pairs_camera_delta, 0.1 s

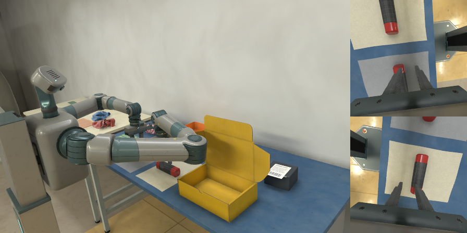R -48 250 1416, 11 94 32, 74 -29 61, 43. L -219 208 1600, 6 96 28, -74 23 -63, 45. Base. Camera 751, -11 -95 -31

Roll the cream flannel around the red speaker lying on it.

R: position x=-6 y=+17 z=-43 rotation rx=-0.5 ry=-0.1 rz=+0.4 grip=-5 | L: position x=+9 y=+21 z=-63 rotation rx=+1.5 ry=+0.5 rz=-2.1 grip=-6 | base forward=+0 left=+0 turn_left=+0.0
